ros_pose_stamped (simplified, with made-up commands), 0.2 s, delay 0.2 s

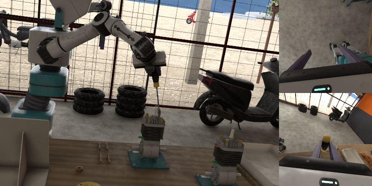R 521 -425 408, 41 77 -49, 91 -33 25, 29. L 323 299 416, 0 0 -100, 0 -100 0, 128. Base. Camera 190 -1718 638, 20 95 -24, 98 -17 14
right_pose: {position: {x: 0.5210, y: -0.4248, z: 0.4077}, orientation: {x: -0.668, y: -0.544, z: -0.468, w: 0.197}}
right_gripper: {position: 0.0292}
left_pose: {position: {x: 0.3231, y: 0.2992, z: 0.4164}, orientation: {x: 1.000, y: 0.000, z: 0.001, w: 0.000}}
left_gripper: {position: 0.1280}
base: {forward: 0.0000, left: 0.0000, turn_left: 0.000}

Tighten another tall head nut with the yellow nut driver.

right_pose: {position: {x: 0.5351, y: -0.4303, z: 0.4077}, orientation: {x: -0.663, y: -0.555, z: -0.450, w: 0.222}}
right_gripper: {position: 0.0195}
left_pose: {position: {x: 0.3237, y: 0.2990, z: 0.4164}, orientation: {x: 1.000, y: 0.000, z: 0.000, w: 0.000}}
base: {forward: 0.0002, left: 0.0000, turn_left: 0.000}
